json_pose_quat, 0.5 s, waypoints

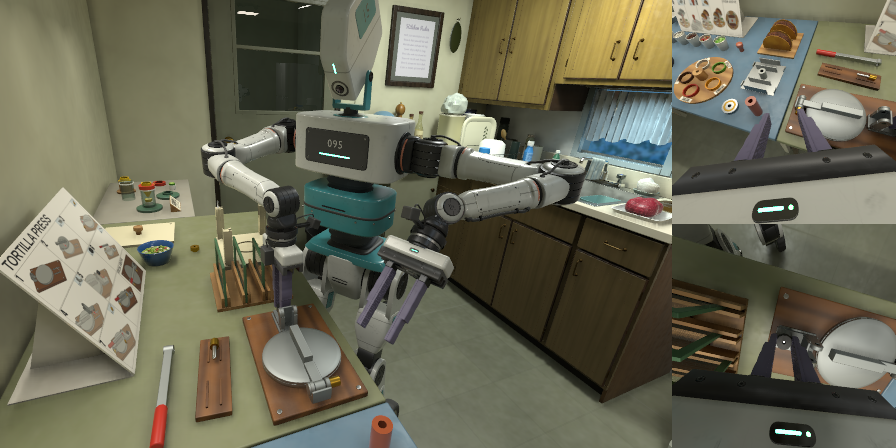R 450 59 895, 0 1 -100, 49 87 1, 26. L 515 328 993, 70 -14 -70, -19 -98 1, 50. Base. Camera 1016 520 1398, -80 -47 -37, -52 85 5
{"right": {"position": [0.450, 0.059, 0.895], "rotation": [0.000, 0.252, 0.968, 0.003], "gripper": 0.026}, "left": {"position": [0.515, 0.328, 0.993], "rotation": [0.041, 0.918, -0.087, 0.386], "gripper": 0.050}, "base": [0.000, 0.000, 0.000]}

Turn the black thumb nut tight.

{"right": {"position": [0.451, 0.059, 0.895], "rotation": [-0.003, 0.746, 0.666, 0.002], "gripper": 0.000}, "left": {"rotation": [0.040, 0.918, -0.087, 0.385]}}
